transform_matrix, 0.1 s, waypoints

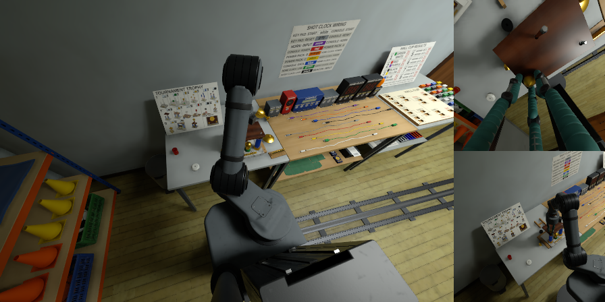R 509 -79 954, 0 0 -100, 6 -100 0, 32. Base. Head -17 56. Camera 8 148 1613, 53 -16 -83, -29 -96 0
matrix: 0.998 0.056 0.001 0.509 0.056 -0.998 -0.003 -0.079 0.001 0.003 -1.000 0.954; gripper: 0.032
base: 0.000 0.000 0.000
head: -0.296 0.981

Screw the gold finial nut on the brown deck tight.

matrix: 0.989 0.148 0.002 0.509 0.148 -0.989 -0.003 -0.079 0.001 0.003 -1.000 0.953
head: -0.304 0.980
